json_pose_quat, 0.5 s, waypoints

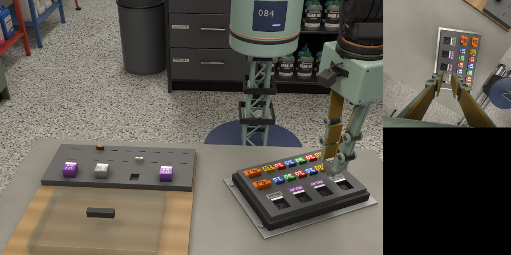R 996 61 117, 0 -1 -100, -91 -40 1, 27. Base. Camera 1729 -198 659, -84 -5 -55, -6 100 0
{"arm": {"position": [0.996, 0.061, 0.117], "rotation": [0.005, 0.838, -0.546, 0.001], "gripper": 0.027}, "base": [0.000, 0.000, 0.000]}

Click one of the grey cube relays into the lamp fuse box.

{"arm": {"position": [0.997, 0.096, 0.095], "rotation": [0.001, 0.842, -0.540, 0.000], "gripper": 0.000}}
